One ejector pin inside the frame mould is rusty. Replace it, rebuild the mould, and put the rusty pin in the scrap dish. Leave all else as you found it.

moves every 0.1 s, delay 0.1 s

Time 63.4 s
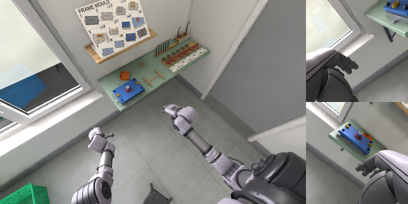C561 R526703335500600500438500578096t515488623i526605624m505606625r484606622l460602603e585652248 L414727309500600500562500422096t515512623i526395624m505394625r484394622l460398603e454627234

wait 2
Rr501490501l500498501
Rr504458494l505476507
Rr505436467l511447495
Rr504447447l512439468
Rr501475455l508459453
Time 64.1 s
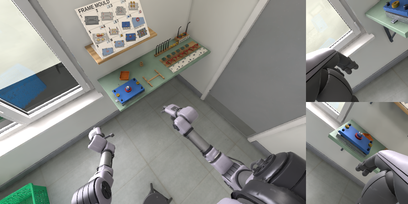C561 R526703335500600500438500578096t515488623i526605624m505606625r487565615l466577610e585652248 L414727309500600500562500422096t515512623i526395624m505394625r484394622l460398603e454627234

Rr500495477l502487464
Rr500499493l499501484
Rr500500495l500501494
Rl500500496 L500500500 B500497503
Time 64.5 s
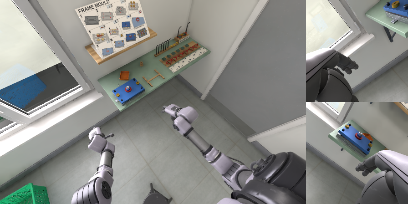C561 R526703335500600500438500578096t515488623i526605624m505606625r489539570l473537564e585652248 L414726309500600500562500422096t515512623i526395624m505394625r484394622l460398603e454627234

B500489511
B501478521
B502467531
B503458540
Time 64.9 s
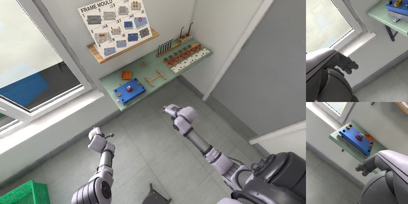C561 R526703335500600500438500578096t515488623i526605624m505606625r489540566l473537560e585652248 L413726309500600500562500422096t515512623i526395624m505394625r484394622l460398603e454627235

B504450548
B505442555
B506438559
B506437560
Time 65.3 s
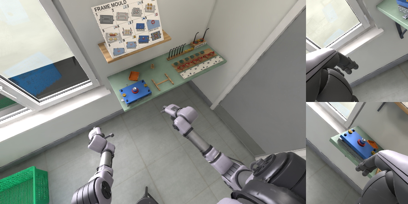C561 R526703335500600500438500578096t515488623i526605624m505606625r489540566l473537560e585652248 L413727309500600500562500422096t515512623i526395624m505394625r484394622l460398603e453627234

B506435563
B506437561
B506439559
B505443555
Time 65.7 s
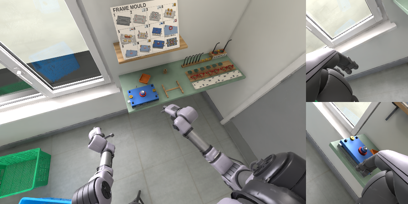C561 R527703335500600500438500578096t515488623i526605624m505606625r489540566l473537560e585652248 L414727309500600500562500422096t515512623i526395624m505394625r484394622l460398603e453627234

B504450548
B503459540
B502469530
B501479520
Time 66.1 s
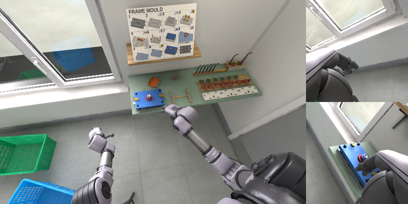C561 R527703335500600500438500578096t515488623i526605624m505606625r489540566l473537560e585652248 L414727310500600500562500422096t515512623i526395624m505394625r484394622l460398603e453627234

B500489510
hold
hold
hold
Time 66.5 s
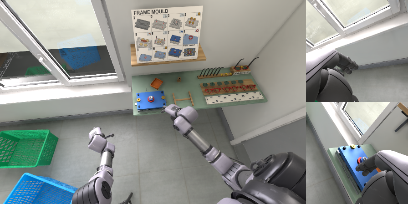C561 R526703335500600500438500578096t515488623i526605624m505606625r489540566l473537560e585652248 L414727310500600500562500422096t515512623i526395624m505394625r484394622l460398603e454627234

hold
hold
R500500501
R499500509500502500500t500503501i500497501m500496500
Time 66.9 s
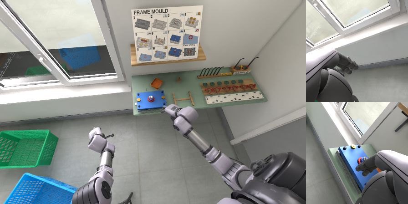C561 R526703335500600500438500578096t515488623i526605624m505606625r489540566l473537560e585652248 L414726309500600500562500422096t515512623i526395624m505394625r484394622l460398603e453627234

R498499518500505500500t500507501i499493501m500493500
R497501530500508500500t500510501i499490501m500490500
R497504540500511500500t500511501i499489500m500489500
R496505547500513500500t500511500i499490500m500489500
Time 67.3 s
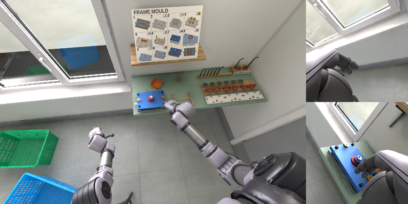C561 R526704345500600500445500584086t515496624i525596626m505598625r489540566l473537560e582652254 L414727309500600500562500422096t515512623i526395624m505394625r484394622l460398603e453627234

R495506548501513500500t500511500i499490500m500489500
R495507547501513500500t500511500i499490500m500489500
R495508547500513499500t500511500i499490500m500489500
R495509549500513499500t500511500i499490500m500488500
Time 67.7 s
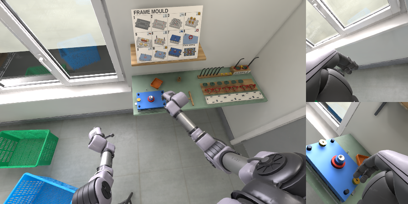C561 R524707366500600499463501593060t515509625i524584626m505584625r489540566l473537560e570651269 L414727309500600500562500422096t515512623i526395624m505394625r484394622l460398603e454627234

R495509548501513500500t500510500i499489500m500488500
R496509547501513500500t500509500i500495500m500495500
R496509542501511499500t500502500i500495500m500496500
R496508531501508499500t500503500
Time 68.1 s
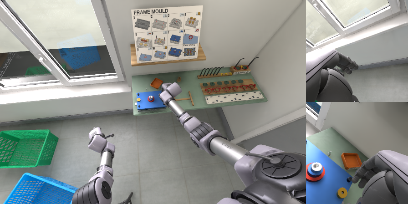C561 R522711387500600499481501598038t515521625i523573626m505573625r489540566l473537560e555643287 L414727309500600500562500422096t515512623i526395624m505394625r484394622l460398603e454627234

R497507519501506500500t500502499i500496499m500497499
R499504509t501510498i499493499m500494499r500500498l500500498
Rt499500500i500499500m500499500r500501500l500500499
Rt500499500i500502500l500501500
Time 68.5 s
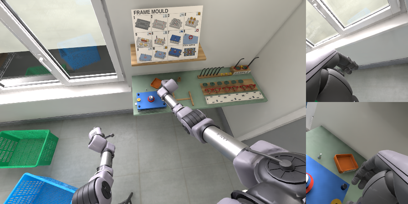C561 R521713395500600500488500599028t516526623i522568625m505569625r489540565l473537559e545633299 L414726310500600500562500422096t515512623i526395624m505394625r484394622l460398603e454627234

R500501499t499496501m500503501r500500501l500500501
hold
R500500500m500501500
L500502500
L500503500
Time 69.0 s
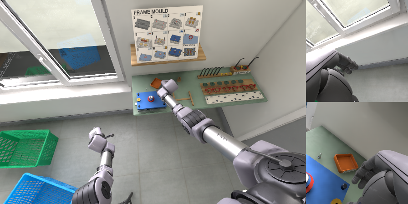C561 R521713394500600500488500599034t515522624i523571625m505571626r489540566l473537560e544633299 L414726309500600500562500422096t515512623i526395624m505394625r484394622l460398603e453627234

Re503507498 L500504500
Re504509497 L500505500
Re504511497 L500507500
Re504511497 L501508500e497505502
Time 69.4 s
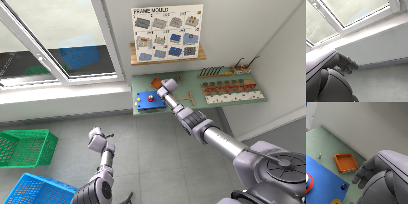C561 R521711394500600500488500599034t515522624i523571625m505571625r489540566l473537560e546634298 L413726310500600500562500422096t515512623i526395624m505394625r484394622l460398603e454627234

R500499500e505512497 L499509500e497506501
Re505514497 L500510500e499509500
Re505515497 L500511500e500511500
Re504515497 L500511501e500512500
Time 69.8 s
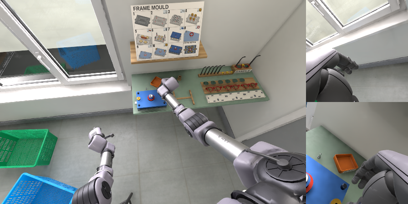C561 R521707394500600500488500599034t515522624i523571625m505571625r489540566l473537560e548636296 L414727309500600500562500422096t515512623i526395624m505394625r484394622l460398603e454627234

Re505516498 L500513501e500513500
Re505517498 L500515500e500514500
Re504517498 L500515500e500515500
Re504518499 L499516500e500516500
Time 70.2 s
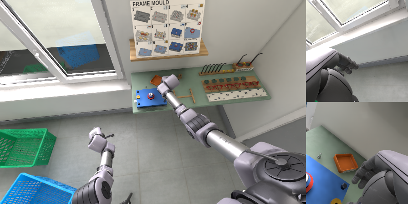C561 R521702394500600500488500599034t515522624i523571625m505571625r489540566l473537560e550637295 L414727309500600500562500422096t515512623i526395624m505394625r484394622l460398603e454627234

Re504518499 L500516500e500516500
Re504519500 L500518500e500518500
Re504519500 L500518500e500518500
Re504519501 L500519500e500519500
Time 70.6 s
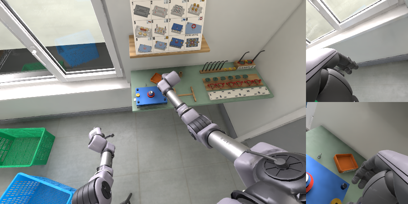C561 R521694394500600500488500599034t515522624i523571625m505571625r489540566l473537560e552638294 L414727309500600500562500422096t515512623i526395624m505394625r484394622l460398603e454627234

Re503519501 L500519500e500519500
Re503519502 L500521500e499520500
R500499500e503520502 L500521500e499521500
Re502519503 L499521501e500521500
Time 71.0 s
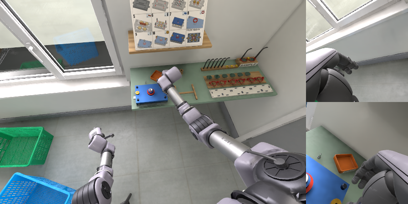C561 R521685394500600500488500599034t515522624i523571625m505571625r489540566l473537560e554638294 L414727309500600500562500422096t515512623i526395624m505394625r484394622l460398603e453627234

Re502519503 L500522501e500522500
Re502519504 L500523500e500522500
Re501518504 L500523500e500522499
Re500518504 L500523501e500522499
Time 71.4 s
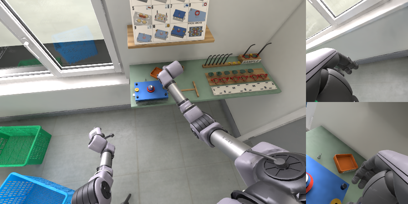C561 R521675394500600500488500599034t515522624i523571625m505571625r489540566l473537560e555638295 L414727309500600500562500422096t515512623i526395624m505394625r484394622l460398603e453627234

Re500518505 L500523501e500522499
Re500517505 L499523500e500522499
Re500517505 L499524500e500522499
Re499517506 L500524501e500522499
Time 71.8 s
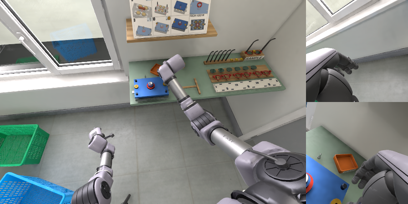C561 R521665394500600500488500599034t515522624i523571625m505571625r489540566l473537560e556636297 L414727309500600500562500422096t515512623i526395624m505394625r484394622l460398603e453627234

Re499517506 L500524501e500522499
Re498516506 L500524501e500522499
Re498516506 L499524501e500522499
Re498516506 L499524501e500522499
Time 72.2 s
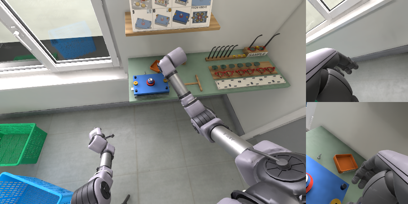C561 R521655395500600500488500599034t515522624i523571625m505571625r489540566l473537560e555634300 L414727309500600501562500422096t515512623i526395624m505394625r484394622l460398603e453627234

Re497515507 L499524501e500522499
Re497515507 L500524502e500522499
R500500500e497514507 L500523502e501521500
Re497514507 L499523502e501522500
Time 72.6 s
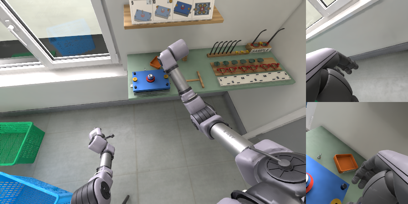C561 R521645394500600500488500599034t515522624i523571625m505571625r489540566l473537560e555631303 L414727309500600501562501422096t515512623i526395624m505394625r484394622l460398603e453627234

Re496514507 L499521502e501521500
Re496513507 L499521501e501522500
Re496513507 L500520501e502522500
Re496512507 L500519500e501520500
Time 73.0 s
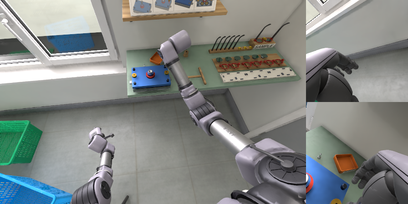C561 R521635394500600500488500599034t515522624i523571625m505571625r489540566l473537560e553628306 L413727309500600500562500422096t515512623i526395624m505394625r484394622l460398603e453627234

R500501500e496510506 L500518500e500518500
Re496510506 L500517500e500518500
Re496509506 L500516500e500516500
Re496508505 L500515500e500515500
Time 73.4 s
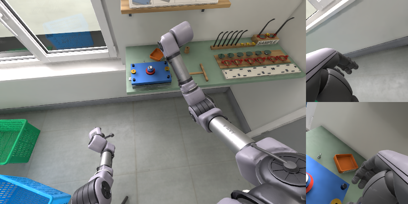C561 R521627394500600500488500599034t515522624i523571625m505571625r489540566l473537560e552625309 L413726309500600500562500422096t515512623i526395624m505394625r484394622l460398603e454627234

Re496508505 L500515500e500515500
Re496507505 L500514500e500514500
Re496506504 L500513500e500513500
Re497505504 L500511500e500512500
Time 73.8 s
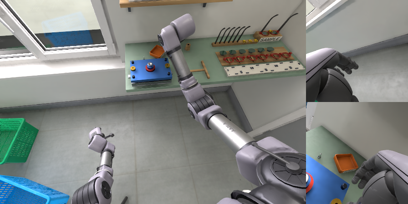C561 R521621394500600500488500599034t515522624i523571625m505571625r489540566l473537560e550622311 L414727309500600500562500422096t515512623i526395624m505394625r484394622l460398603e453627235

Re497505503 L500510500e500510500
Re497504503 L500509500e500509500
R500501500e497504503 L500509500e500509500
Re498503502 L500507500e500507500
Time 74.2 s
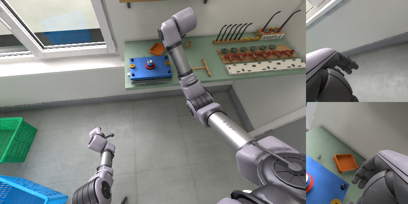C561 R521616394500600500488500599034t515522624i523571625m505571625r489540566l473537560e549619313 L414726309500600500562500422096t515512623i526395624m505394625r484394622l460398603e453627234

L500506500e500506500
L500504500e500505500
L500503500e500503500
L500503499
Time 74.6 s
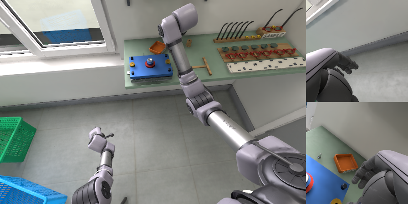C561 R521613394500600500488500599034t515522624i523571625m505571625r489540566l473537560e548618314 L413726310500600500562500422096t515512623i526395624m505394625r484394622l460398603e453627235

hold
hold
hold
R500501500
R500505500e500505500 L500505500e501505500
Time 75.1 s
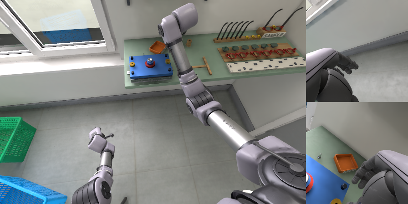C561 R521613394500600500488500599034t515522624i523571625m505571625r489540566l473537560e548618314 L413727309500600500562500422096t515512623i526395624m505394625r484394622l460398603e453627234

R500513500e499513500 L500513500e501513500
R500521500e500520500 L501521500e500519500
R500524500e500523499 L500524501e499522500
R500523500e500523499 L499524501e499522499
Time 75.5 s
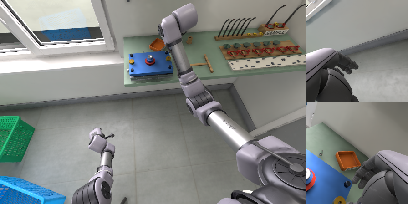C561 R521614395500600500488500599034t515522624i523571625m505571625r489540566l473537560e548616314 L414727309500600500562500422096t515512623i526395624m505394625r484394622l460398603e453625234

R500519500e499520501 L499520501e501521500
R500512500e499514501 L500513501e502515501
L501505501
hold
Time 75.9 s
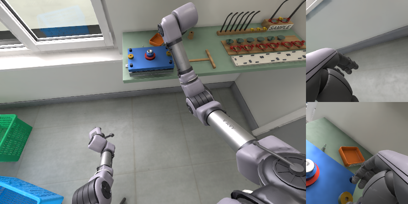C561 R521613395500600500488500599034t515522624i523571625m505571625r489540566l473537560e548617314 L414726309500600500562500422096t515512623i526395624m505394625r484394622l460398603e453627235

R500501500
hold
hold
R500506500
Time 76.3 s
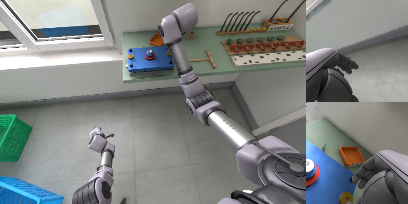C561 R521613394500600500488500599034t515522624i523571625m505571625r489540566l473537560e548618314 L414727309500600500562500422096t515512623i526395624m505394625r484394622l460398603e454627234

R500513500
R501516500
R501516499
R501515500
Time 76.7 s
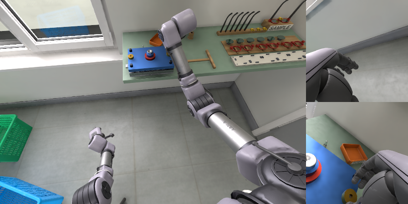C561 R521619394500600500488500599034t515522624i523571625m505571625r489540566l473537560e549620312 L414727309500600500562500422096t515512623i526395624m505394625r484394622l460398603e454627234

R500511500
R500506500
hold
hold
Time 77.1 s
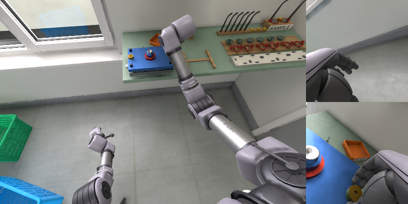C561 R521623394500600500488500599034t515522624i523571625m505571625r489540566l473537560e551622311 L414727309500600500562500422096t515512623i526395624m505394625r484394622l460398603e454627234

R490499486
R480499476
R473501487
R474502503m500490498
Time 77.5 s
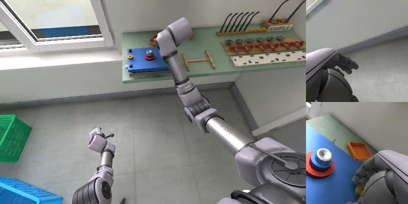C561 R516622389500600501488499599037t515522624i523571625m505578627r489540566l473537560e547625308 L414727310500600500562500422096t515512623i526395624m505394625r484394622l460398603e453627234

R493500518
R516499528m500499500
R537499526
R547500517
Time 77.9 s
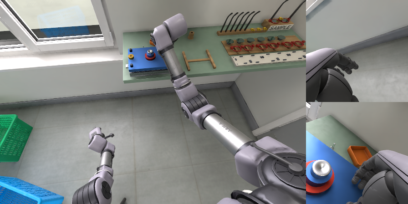C561 R516622397500600500488500599034t515522624i523571625m505570625r489540566l473537560e543620310 L414727310500600500562500422096t515512623i526395624m505394625r484394622l460398603e454627234

R544500503
R539499494t492512499
R512499483t496509499
R484500474t499503500
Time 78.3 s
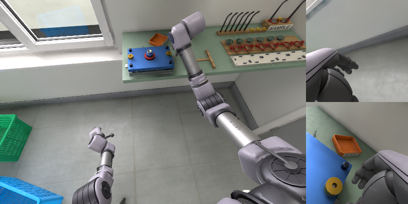C561 R532622397500600500489500599034t516522624i523571625m505570625r489540566l473537560e559621313 L414727310500600500562500422096t515512623i526395624m505394625r484394622l460398603e453627234

R461502473t499500500
R453501481
R453501494i499489499
R463503503i499491499m500488497
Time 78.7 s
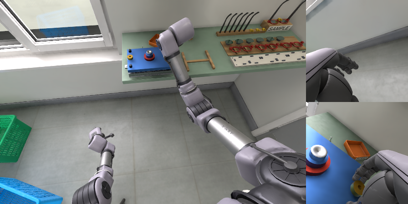C561 R517621389500600501489499599040t515523624i523574625m505581627r489540566l473537560e549625307 L414727310500600500562500422096t515512623i526395624m505394625r484394622l460398603e453627234

R489502516i500498500m500492498
R517500527m500499500
R538498526
R547499517
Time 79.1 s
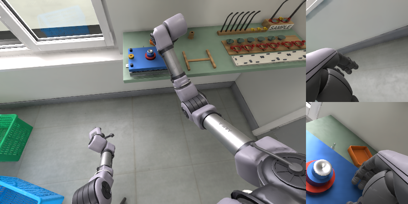C561 R516622397500600500488500599032t515523624i523570625m505570625r489540566l473537560e543620310 L414727309500600500562500422096t515512623i526395624m505394625r484394622l460398603e454627234

R545500500
R538500489t490513499
R511499481
R483500475t500502500
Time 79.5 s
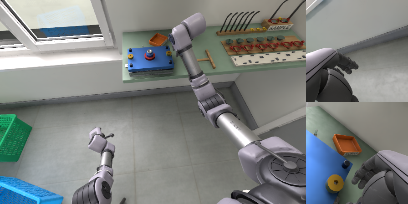C561 R532622396500600500489500599033t514522624i523570625m505571625r489540566l473537560e560621312 L414727310500600500562500422096t515512623i526395624m505394625r484394622l460398603e453627234

R460501478t501500500
R452501487
R451502499
R459503507i499487499
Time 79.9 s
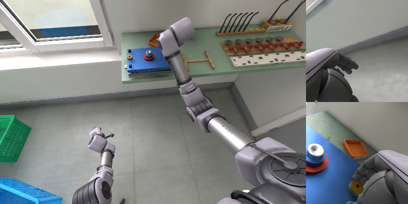C561 R518621390500600501489499599039t515523624i523575626m505580627r489540566l473537560e549625308 L414727310500600500562500422096t515512623i526395624m505394625r484394622l460398603e453627234

R487502518i500497500m500493498
R517499526i500501500m500499500
R540498524i500502500
R548499513
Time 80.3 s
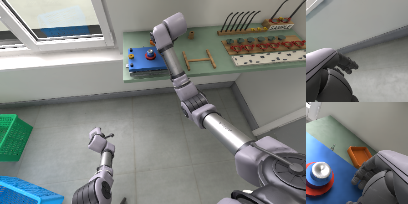C561 R516622398500600500488500599032t515523624i523570625m505570625r489540566l473537560e543619311 L414727310500600500562500422096t515512623i526395624m505394625r484394622l460398603e453627234

R545501497
R541501488t485510499m500501500
R514499482
R485500475t499502500
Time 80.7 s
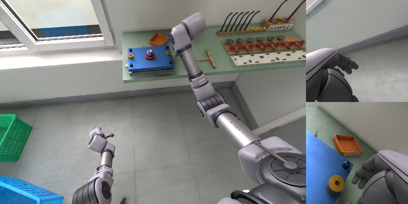C561 R532622396500600500489500599033t514522624i523571625m505571625r489540566l473537560e560621312 L414727309500600500562500422096t515512623i526395624m505394625r484394622l460398603e453627234

R460501478
R451501487
R451502499t501499500i499489499
R460503507i499488499m500490498
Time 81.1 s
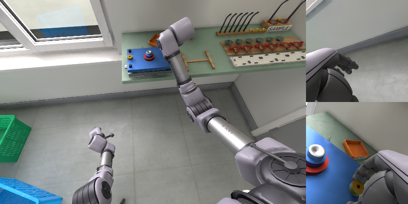C561 R517621390500600501489499599039t514523624i523575626m505580627r489540566l473537560e549625308 L414727310500600500562500422096t515512623i526395624m505394625r484394622l460398603e453627234

R488502518i500497500m500493499
R516499527i500500499m500498500
R539498524i500502500m500501500
R548499513m500501500
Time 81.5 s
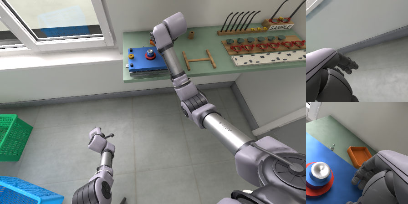C561 R516622398500600500488500599032t515523624i523570625m505570625r489540566l473537560e543619311 L414727309500600500562500422096t515512623i526395624m505394625r484394622l460398603e454627234

R545501497m500502500
R540500488t485511499
R515499481t494509499
R484500475t499503500
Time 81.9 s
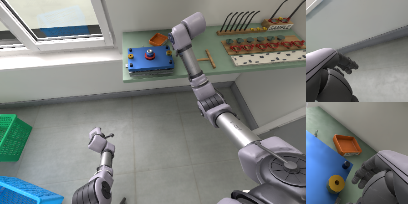C561 R532621396500600500489500599034t514522624i523571625m505571625r489540566l473537560e560621312 L414727309500600500562500422096t515512623i526395624m505394625r484394622l460398603e453627234

R460502478t501500500
R451501487
R452501499i499488499
R462503507i499489499m500489498
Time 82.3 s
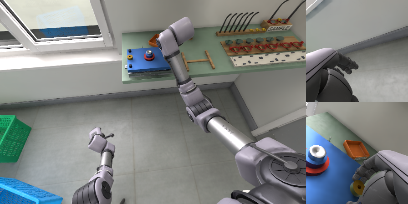C561 R517621390500600501489499599039t515523624i523574626m505580627r489540566l473537560e549625308 L414727310500600500562500422096t515512623i526395624m505394625r484394622l460398603e453627234

R488502518i500498500m500493499
R516499527m500498500
R539498524m500501500
R548499513i500501500
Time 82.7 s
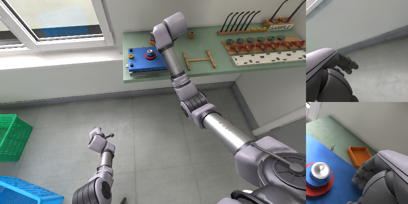C561 R516621398500600500488500599032t515523624i523570625m505570625r489540566l473537560e543619311 L414727309500600500562500422096t515512623i526395624m505394625r484394622l460398603e454627234

R544501497
R541501488t488508499
R515499481t493509499
R486499475t498502500
